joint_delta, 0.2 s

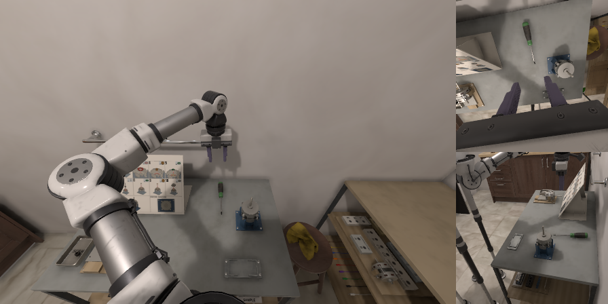R joints -40 105 78 97 73 99 131, 734 -91 329, 0 0 -100, -18 -98 0, 46. Torso joints 660. Base. Camera 255 -20 707, 79 -19 -58, -23 -97 0

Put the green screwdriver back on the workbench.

done
